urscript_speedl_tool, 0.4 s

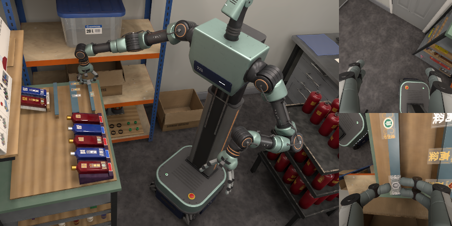R -343 1282 1475, 11 99 3, -95 12 -29, 16, tips 0 -17 129, 12 16 130, -12 16 130. L 349 1120 725, -29 90 -32, -73 0 68, 126, tips 0 75 145, 12 -74 147, -12 -74 147. Base. Camera 1331, 9 71 70, 99 -13 0

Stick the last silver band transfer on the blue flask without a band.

speedl(in_tool([-0.001, -0.007, -0.030, -0.06, 0.00, 0.00]), a=5) # right
rq_move(224) # right
set_thumb([0.000, 0.000, 0.000]) # right
set_index([0.000, 0.000, 0.000]) # right
set_middle([0.000, 0.000, 0.000]) # right
speedl(in_tool([-0.001, 0.000, -0.001, 0.00, 0.00, 0.00]), a=5) # left
rq_move(0) # left
set_thumb([0.000, 0.000, 0.000]) # left
set_index([0.000, 0.000, 0.000]) # left
set_middle([0.000, 0.000, 0.000]) # left
set_base([0.000, 0.000, 0.000])
